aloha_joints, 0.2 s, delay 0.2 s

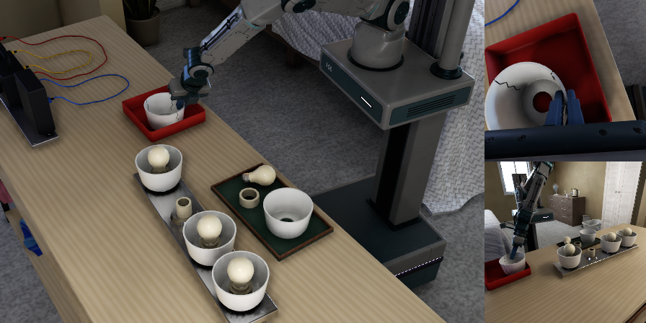R joints -20 61 -39 99 19 19 -104, 605 -180 55, 13 -47 -87, -99 2 -15, 6. Torso joints 591. Camera 1050 1221 1087, -32 -69 -65, -91 42 0
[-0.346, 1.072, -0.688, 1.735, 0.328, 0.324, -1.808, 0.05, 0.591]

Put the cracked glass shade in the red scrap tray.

[-0.343, 1.074, -0.684, 1.732, 0.327, 0.330, -1.810, 0.27, 0.591]
